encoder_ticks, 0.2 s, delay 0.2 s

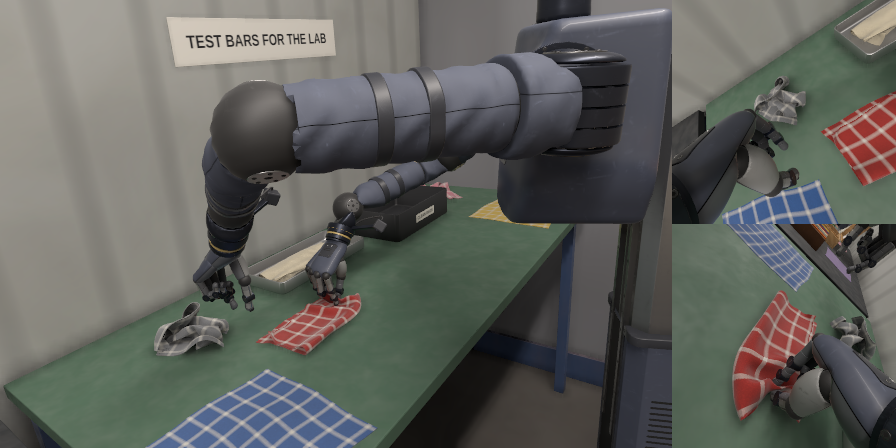R joints 42 45 -70 92 79 -43 -36, 488 -142 15, 1 2 -100, 35 93 2, 0, tips 14 29 124, 21 43 123, 6 45 63, -10 43 56, -22 42 51. L joints 93 32 -118 90 76 -39 50, 581 103 134, -20 -7 -98, -93 34 17, 16, tips 15 -25 124, 15 -68 125, 6 -44 74, -10 -40 66, -22 -39 59. Torso joints 788. Base. Camera 156 809 530, 29 -90 -31, -96 -28 -9
2531,2564,1254,3095,2946,1561,1637,0,14,29,124,21,43,123,6,45,63,-10,43,56,-22,42,51,3109,2416,705,3070,2918,1609,2616,16,15,-25,124,15,-68,125,6,-44,74,-10,-40,66,-22,-39,59,788,0,0,2048

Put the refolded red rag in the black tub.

2533,2566,1256,3104,2946,1559,1644,0,16,41,122,19,36,120,6,45,63,-10,42,56,-22,42,51,3110,2417,705,3071,2918,1608,2616,16,15,-24,125,15,-68,125,6,-44,74,-10,-41,66,-21,-39,59,788,0,0,2048
